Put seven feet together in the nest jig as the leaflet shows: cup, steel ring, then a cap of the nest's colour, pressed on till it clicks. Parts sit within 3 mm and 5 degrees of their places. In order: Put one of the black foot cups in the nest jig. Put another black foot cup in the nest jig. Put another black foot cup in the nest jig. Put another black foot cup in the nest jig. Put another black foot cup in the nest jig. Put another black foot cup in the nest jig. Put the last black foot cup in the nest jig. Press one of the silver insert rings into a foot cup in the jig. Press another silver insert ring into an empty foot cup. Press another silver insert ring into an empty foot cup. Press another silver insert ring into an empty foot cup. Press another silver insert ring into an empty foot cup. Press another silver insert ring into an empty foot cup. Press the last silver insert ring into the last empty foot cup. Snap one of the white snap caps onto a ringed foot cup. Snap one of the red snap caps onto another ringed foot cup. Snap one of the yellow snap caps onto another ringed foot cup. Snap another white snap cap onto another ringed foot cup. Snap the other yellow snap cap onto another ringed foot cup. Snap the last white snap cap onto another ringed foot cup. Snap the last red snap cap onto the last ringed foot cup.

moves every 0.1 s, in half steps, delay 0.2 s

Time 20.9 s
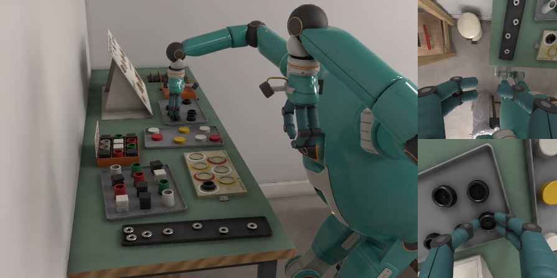C523 R469651668500600500490500400024t500479645i512520647m488520647e541580686 L540592472499600500481499598029t500523629i512478631m488478631e585570423

R522472406
R523486397t500515494i500487496m500487496e481498489
R525496394
R525498391
R525500394499502497500
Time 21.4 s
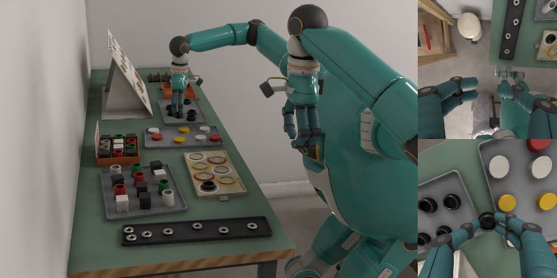C523 R474644646500600500490500400023t500479645i512520647m488520647e537579684 L540592471499600500481499598029t500523629i512478631m488478631e585570423

R525500394
R525500391498500499500
R526500392
R525500394
R525500394e437514443
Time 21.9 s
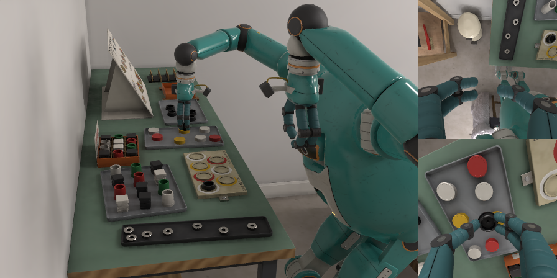C523 R481644617500600500490500401023t500479645i512520647m488520647e523584676 L540592471499600500481499598029t500523629i512478631m488478631e585570423

R526500392e437512436
R526500392e438510427
R525500394
R525500394
R525504394
